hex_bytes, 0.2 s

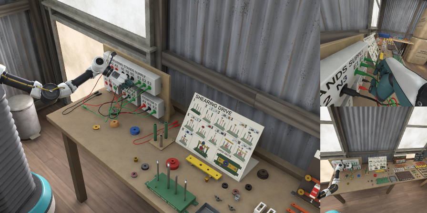R -166 1041 1611, 52 83 19, 65 -24 -72, 4, tips 16 34 106, 18 62 108, 6 45 63, -10 43 56, -22 42 51. Base. Camera 1271, 0 59 81, 100 0 0

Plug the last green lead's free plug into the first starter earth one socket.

6ED74271080883A98DD977FE7D58067F98297FF8007F18408027EB8388037F68267FF8017FD
